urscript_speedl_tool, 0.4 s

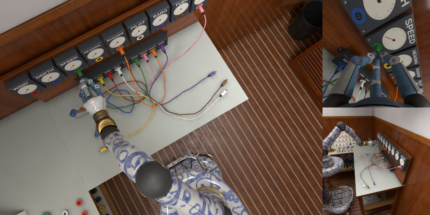R -312 943 275, -49 9 87, 72 -52 46, 0, tips 0 -6 148, 4 4 147, -7 4 148. Base. Camera 2018, 0 98 18, 100 0 0

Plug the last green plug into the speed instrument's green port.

speedl(in_tool([-0.004, -0.001, -0.027, 0.00, 0.00, 0.00]), a=5)
rq_move(207)
set_thumb([0.000, -0.012, 0.006])
set_index([0.012, 0.008, 0.011])
set_middle([-0.012, 0.007, 0.011])
set_base([0.001, 0.000, -0.001])
